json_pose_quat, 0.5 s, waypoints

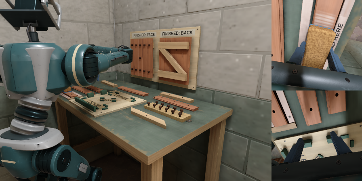R 475 -46 113, 0 0 -100, 79 -61 0, 66. L 502 190 38, 1 1 -100, -79 62 0, 51. Base. Camera -668 -589 361, 95 20 -26, 20 -98 -1
{"right": {"position": [0.475, -0.046, 0.113], "rotation": [0.002, -0.896, -0.443, -0.001], "gripper": 0.066}, "left": {"position": [0.502, 0.190, 0.038], "rotation": [0.004, -0.439, 0.899, 0.003], "gripper": 0.051}, "base": [0.000, 0.000, 0.000]}

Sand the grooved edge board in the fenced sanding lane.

{"right": {"position": [0.476, -0.046, 0.112]}, "left": {"position": [0.475, 0.158, 0.032], "rotation": [0.002, -0.440, 0.898, 0.006], "gripper": 0.041}}
